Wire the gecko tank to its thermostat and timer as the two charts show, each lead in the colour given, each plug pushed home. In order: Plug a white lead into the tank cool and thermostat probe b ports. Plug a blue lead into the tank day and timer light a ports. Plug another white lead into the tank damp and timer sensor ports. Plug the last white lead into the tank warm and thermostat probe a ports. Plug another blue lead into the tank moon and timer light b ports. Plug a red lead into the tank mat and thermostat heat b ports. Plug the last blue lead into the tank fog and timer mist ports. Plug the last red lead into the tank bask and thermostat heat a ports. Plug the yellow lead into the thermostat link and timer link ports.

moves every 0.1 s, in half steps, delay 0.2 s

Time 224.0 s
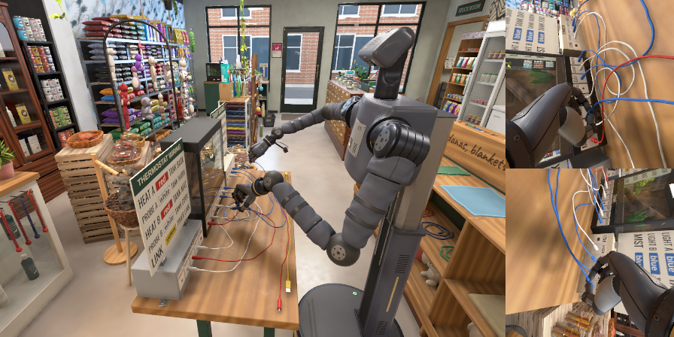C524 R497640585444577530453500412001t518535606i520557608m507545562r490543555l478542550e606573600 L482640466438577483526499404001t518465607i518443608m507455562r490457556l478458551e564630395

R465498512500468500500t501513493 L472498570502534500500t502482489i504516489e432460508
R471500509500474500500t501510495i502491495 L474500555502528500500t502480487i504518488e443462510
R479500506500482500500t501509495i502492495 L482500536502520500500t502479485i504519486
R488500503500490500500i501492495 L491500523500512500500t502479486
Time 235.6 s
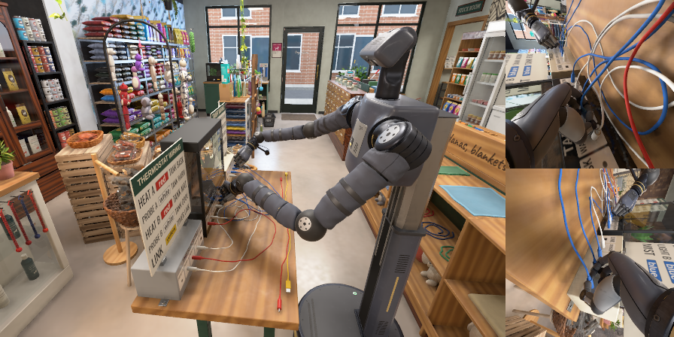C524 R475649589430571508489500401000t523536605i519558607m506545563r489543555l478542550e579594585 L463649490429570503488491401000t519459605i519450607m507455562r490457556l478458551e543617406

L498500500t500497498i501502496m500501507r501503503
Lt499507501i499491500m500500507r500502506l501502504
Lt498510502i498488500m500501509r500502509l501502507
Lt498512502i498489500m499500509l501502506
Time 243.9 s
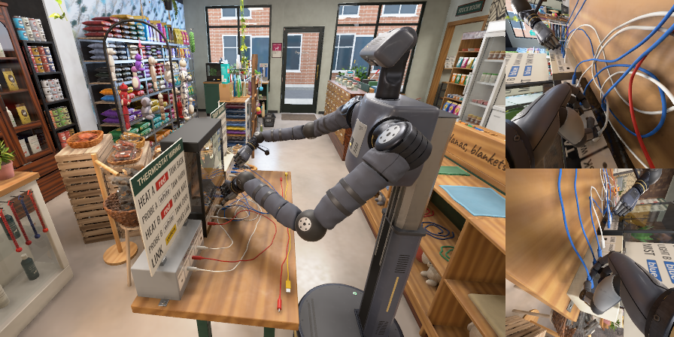C524 R475649589430571508489500401000t523536605i519558607m506545563r489543555l478542550e579594585 L466649490432573502488492401009t516470606i518436608m506457574r490460566l478460559e543617406

L496506500500500498500
L494506501i500501500
Li500502500
Lt501499500
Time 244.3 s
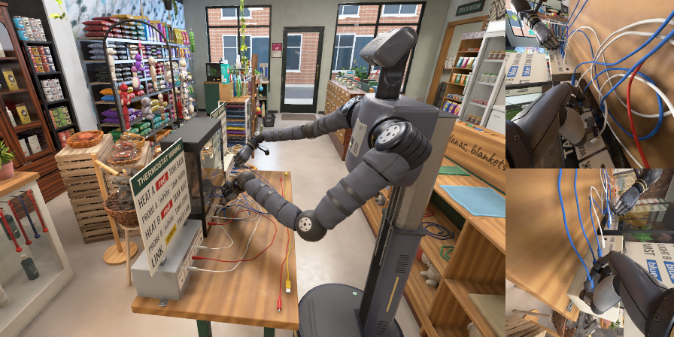C524 R475649589430571508489500401000t523536605i519558607m506545563r489543555l478542550e579594585 L467649490433574502488492401008t517469606i517435608m506457574r490460566l478460559e543617406

L494504501t501500500
L504498498500502498500
L518490496502504498500t501500500
L531488490504510496500i500500499
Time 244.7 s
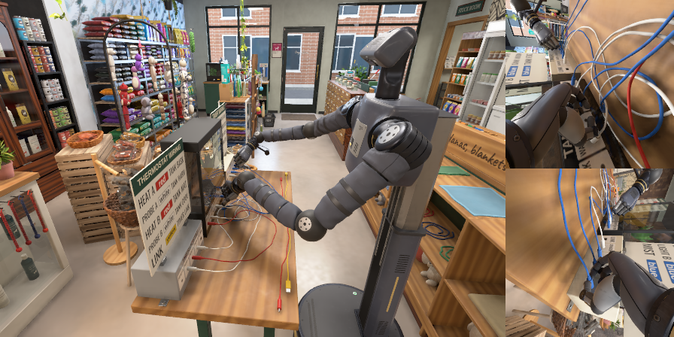C524 R474649589430571507489500401000t523536605i519558607m506545563r489543555l478542550e579594585 L467649490433574502488492401007t518469606i518437608m506457574r490460566l478460559e543617405

L543492487505516493500t499500500
L548502482507520493500
L546512483507522493500
L533520486505516493500
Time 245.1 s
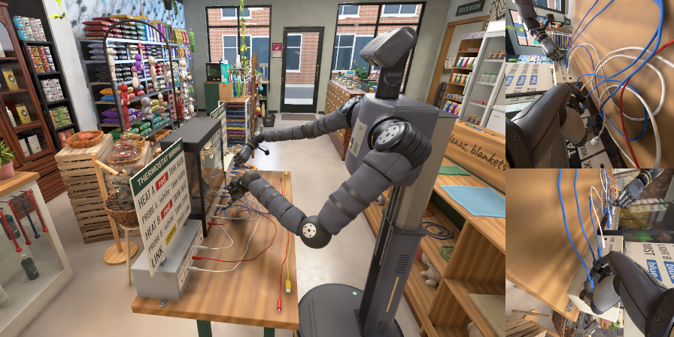C524 R474649589430571508489500401000t523536605i519558607m506545563r489543555l478542550e579594585 L476646488436576510479495402007t518469606i518437608m506457574r490460566l478460559e545618400

L515520494504510496500
L504520500502506496500
L500520500e508508501
Re488494497 L498518500
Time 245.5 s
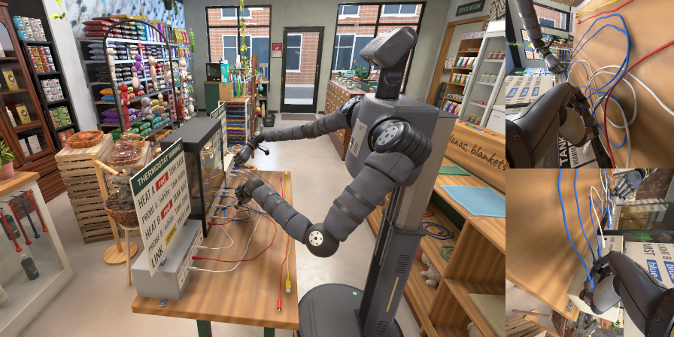C524 R474649589430571508489500401000t523536605i519557607m506545563r489543555l478542550e579594585 L483650486440578520468500405007t517469606i518437608m506457574r490460566l478460559e548619392

L496512500
hold
L496506500
hold
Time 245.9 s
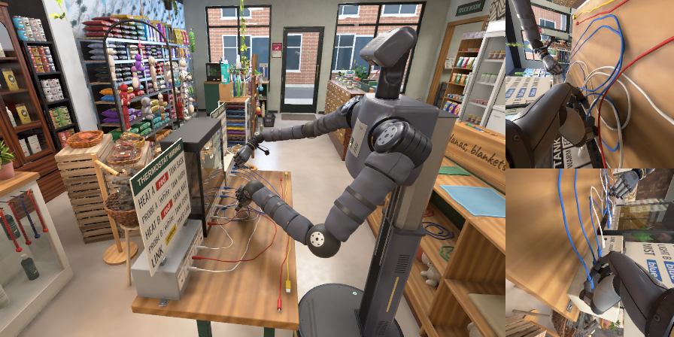C524 R474649589430571508489500401000t523536605i519557607m506545563r489543555l478542550e579594586 L483652486441578520468500405007t517469606i518437608m506457574r490460566l478460559e549620392

hold
Lt500497500i500503500
Lt500495500i500505500
hold
Li500505500
Li500505500
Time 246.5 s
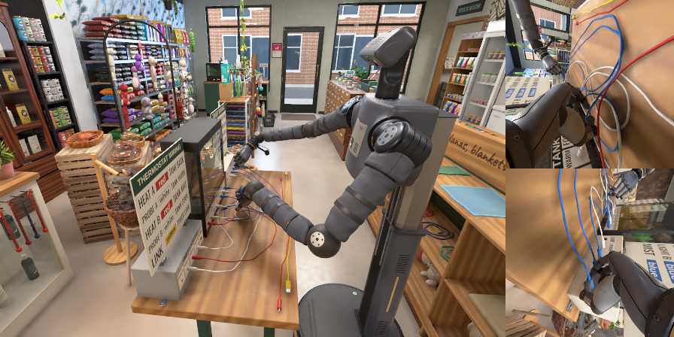C524 R474649589430571507489500401000t523536605i519557607m506545563r489543555l478542550e579594586 L484652486441578520468500405004t517467606i518439608m506457574r490460566l478460559e549620392

Lt500499500i500505500
Lt500498500i501505500
Lt500497500i501505500
Lt500497500i501505499
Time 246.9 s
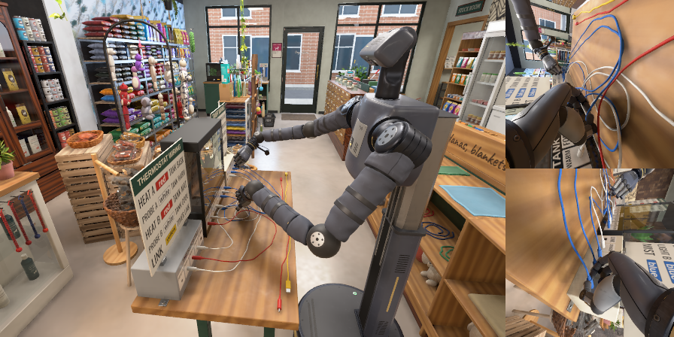C524 R474649589430571507489500401000t523536605i519557607m506545563r489543555l478542550e579594586 L484652486441578520468500405000t517464606i519444608m506457574r490460566l478460559e549620392

Lt500496500i500505499
Lt500495499i500505498
Lt500497498i500504498
Lt502488492i503512491m500500498r500500498l501500499
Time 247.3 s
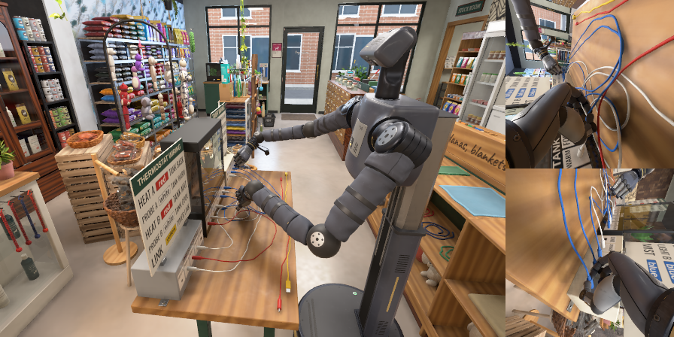C524 R474649589430571507489500401000t523536605i519557607m506545563r489543555l478542550e579594586 L484652486441578520468500405000t517462607i519448609m506457574r490460566l478460559e549620392

Lt503481486i505519485m500500497r500500497l501500497
Lt503477484i505521483m500500497
Lt503479485m500500497r500500497
Lt503480487i504517487m500500497r500500497l500500498
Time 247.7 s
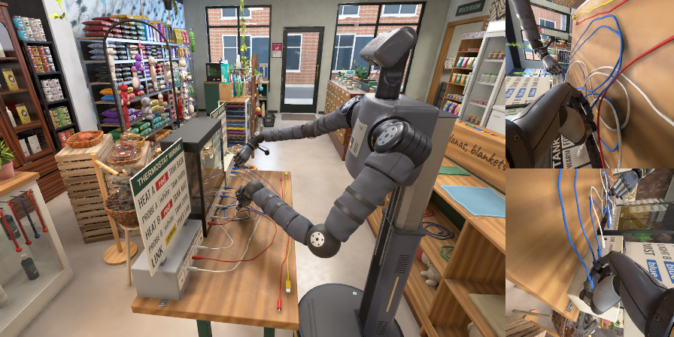C524 R474649589430571507489500401000t523536605i519557607m506545563r489543555l478542550e579594586 L484652486441578520468500405000t518460605i519450607m506457572r490460564l479460557e549620392

Lm500500497l500500498
Li504518486m500500497r499500497l500500498
Lm500500497r499500497l500499498
L494502501m500500497l500499498
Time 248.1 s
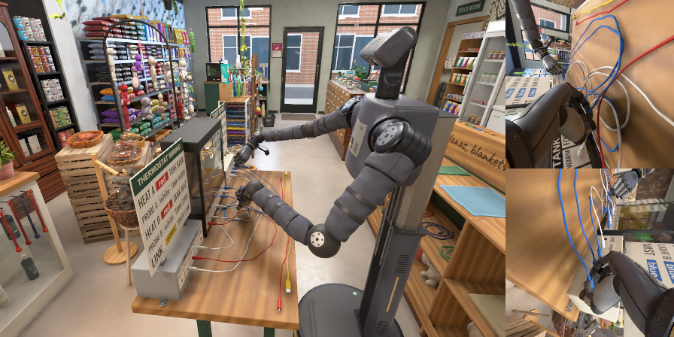C524 R474649589430571507489500401000t523536605i519557607m506545563r489543555l478542550e579594586 L484652486441578520468500405000t517459605i520451606m506456569r491460561l479460555e549620392

L496492500m500500497r500499498l500499498
L498478498m500500497r500499498l500499498
L504462496500494500500m500499498
L509452493500488500500r500499499
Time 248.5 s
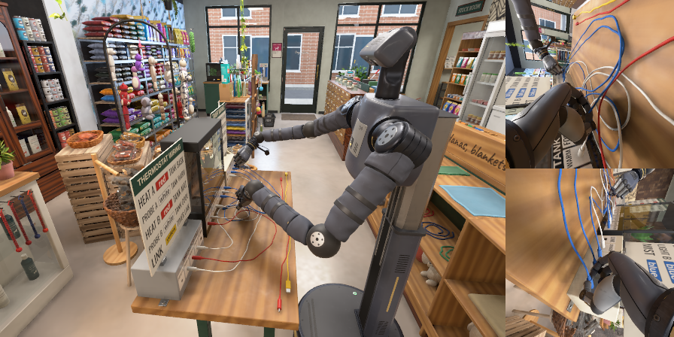C524 R474649589430571507489500401000t523536605i519557607m506545563r489543555l478542550e579594586 L484651486441578520468500405000t517459605i520451606m507456565r490460558l478459553e549620392

L517458486500480498500m500499499r500498499
L520468480500470498500
L520482480500464500500
L520494480500464500500
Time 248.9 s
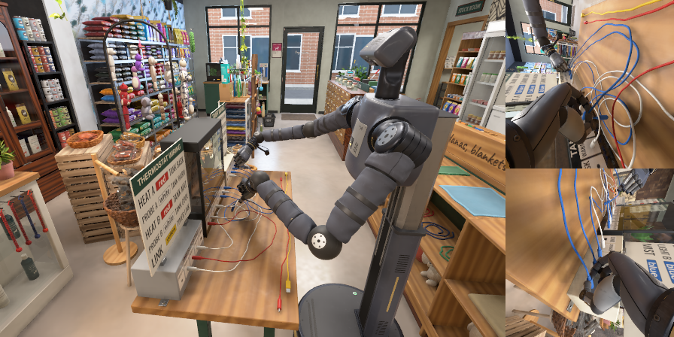C524 R474649589430571507489500401000t523536605i519557607m506545563r489543555l478542550e579594586 L487642484439578515477500403000t517459605i520451606m507455563r490458556l478458551e550620390

L518500480500464500500
L516502480500464500500
L514506478498464498500
L514508478498466498500
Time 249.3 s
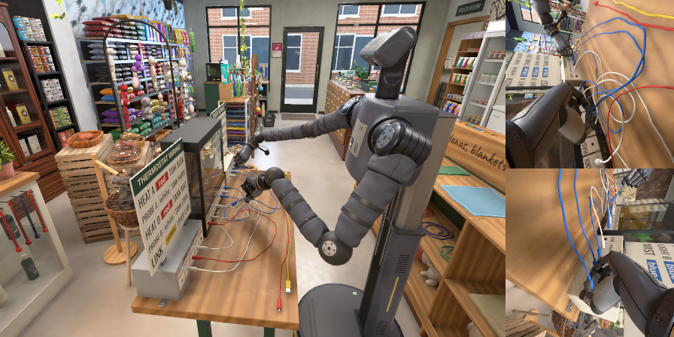C524 R474649589430571507489500401000t523536605i519557607m506545563r489543555l478542550e579594586 L492639477438578496507501400000t517459605i520451606m507455563r490457556l478458551e561627392

L512506479500466500500
L512506479500464500500e533518520
L512508479498464500500e517510512
L512508479498464500500e507504505
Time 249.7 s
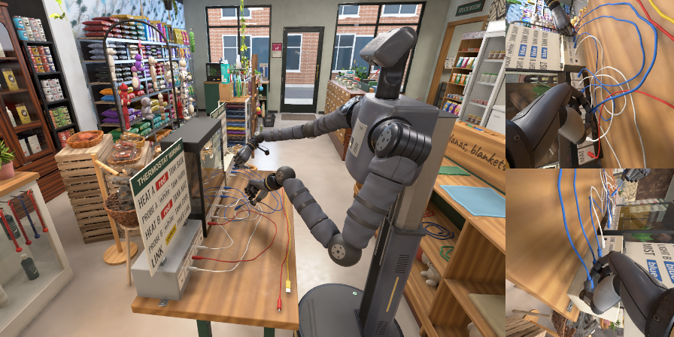C524 R474649589430571507489500401000t523536605i519557607m506545563r489543555l478542550e579594586 L496639472440578482530501405000t517459605i520451606m507455563r490457556l478458551e567631395

L512508479500464498500e500500504
L512508481500466498500e496498504
L508508483498470500500e492498503
L506508485498474500500e499500508
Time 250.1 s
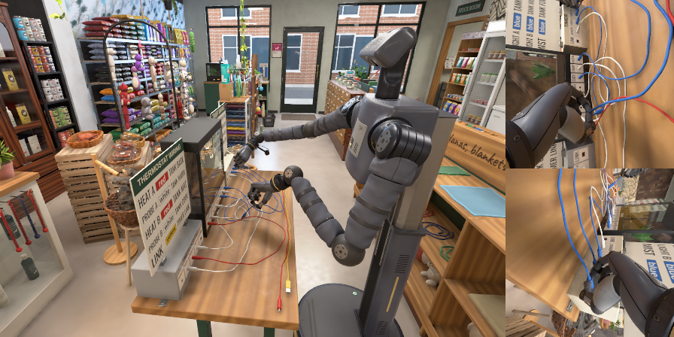C524 R474649589430571507489500401000t523536605i519557607m506545563r489543555l478542550e579594586 L500641466448578466555501417000t517459605i520451606m507455563r490457556l478458551e570632397

L503506488500478498500e505504511
L501506492500484498500
L499504494498490500500
L498504496
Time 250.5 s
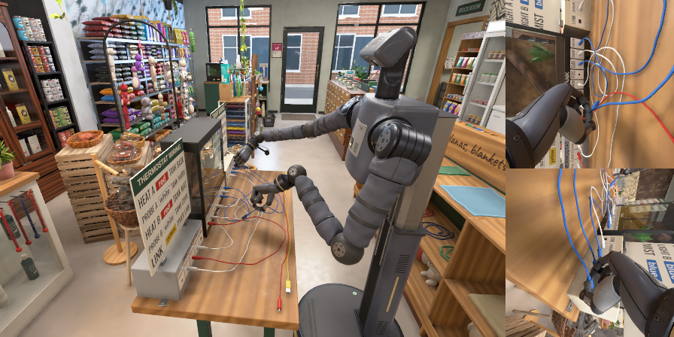C524 R474649589430571507489500401000t523536605i519557607m506545563r489543555l478542550e579594586 L503642462456578456571501430000t517459605i520451606m507455563r490457556l478458551e570632398

L496504498500498498500
hold
hold
hold
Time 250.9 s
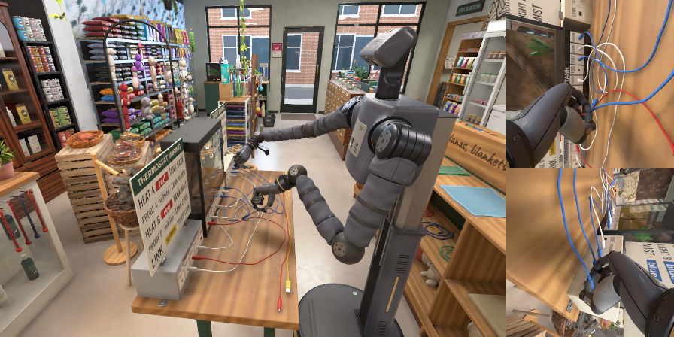C524 R474649589430571508489500401000t523536605i519557607m506545563r489543555l478542550e579594586 L504642461458578454575500433000t517459605i520451606m507455563r490457556l478458551e571633399

hold
L494500503500500500500
hold
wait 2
L498486496500496500500
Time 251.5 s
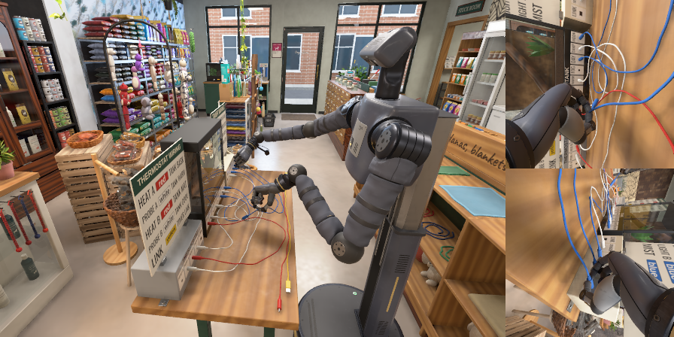C524 R474649589430571507489500401000t523536605i519557607m506545563r489543555l478542550e579594586 L503642461458578454575501433000t517459605i520451606m507455563r490457556l478458551e570633400

L499468492500492500500
L500468484500486500500
L501480474500478498500
L505492469500472498500
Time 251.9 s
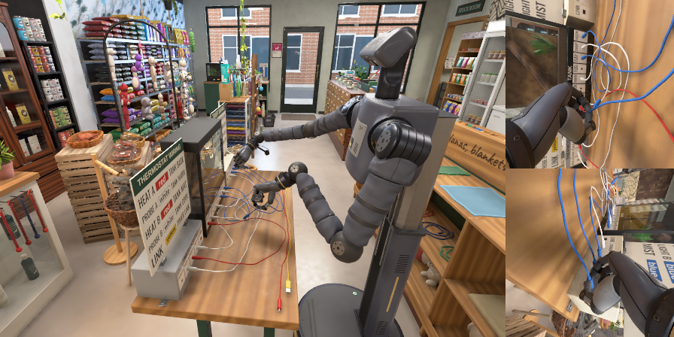C524 R474649589430571508489500401000t523536605i519557607m506545563r489543555l478542550e579594586 L504638460459578453577501436000t517459605i520451606m507455563r490457556l478458551e570633401

L506502467498470500500
L506510467498468500500
L504518467500468498500
L503526470500474498500
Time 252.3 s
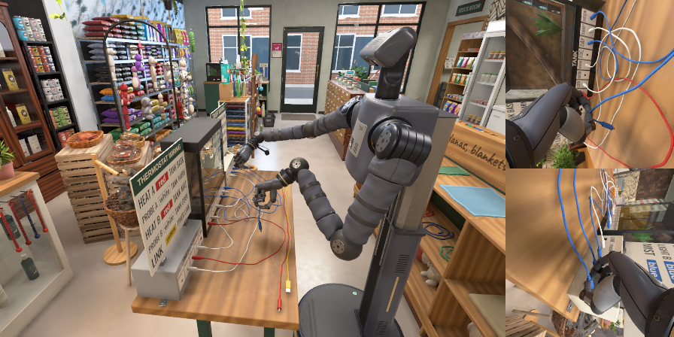C524 R474649589430571507489500401000t523536605i519557607m506545563r489543555l478542550e579594586 L506635453469578446587501452000t517459605i520451606m507455563r490457556l478458551e571633404

L503530473500478500500
L502532480498482500500
L498530486498486498500
L497520492500492500500
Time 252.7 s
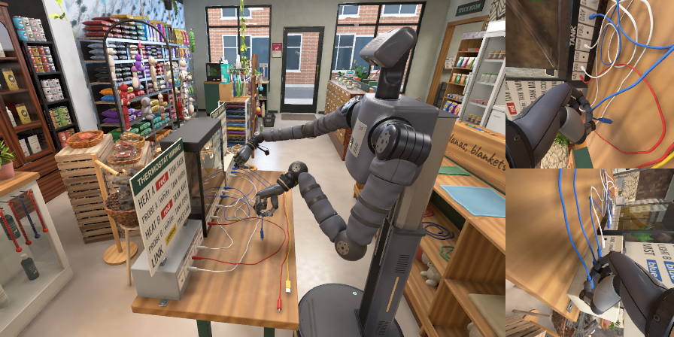C524 R474649589430571507489500401000t523536605i519557607m506545563r489543555l478542550e579594586 L509640446481579441596501471000t517459605i520451606m507455563r490457556l478458551e575635404

L496512496500496500500
L496506498
hold
hold
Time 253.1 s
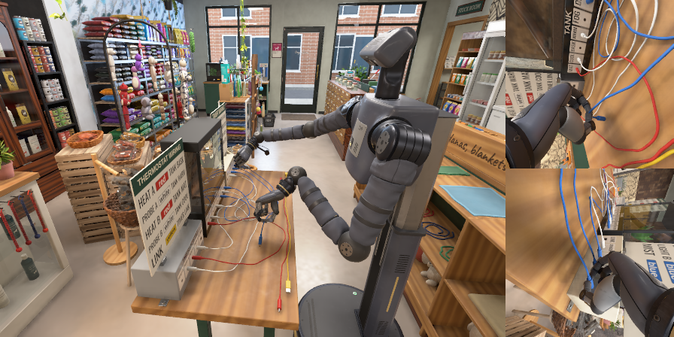C524 R474649589430571507489500401000t523536605i519557607m506545563r489543555l478542550e579594586 L510644444486578439598501478000t517459605i520451607m507455563r490457556l478458551e577635404

L496518504
L495534509500502500500
L496544515500504500500e507502493
L496548521500504500500e506502497
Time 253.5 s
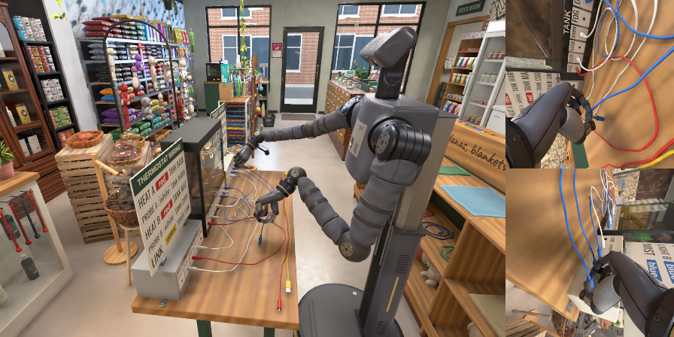C524 R474649589430571507489500401000t523536605i519557607m506545563r489543555l478542550e579594586 L510645444486578439598501478000t517459605i520451607m507455563r490457556l478458551e578635404

L497544523500504498500
L498536520
L498528516502502500500
L497524510
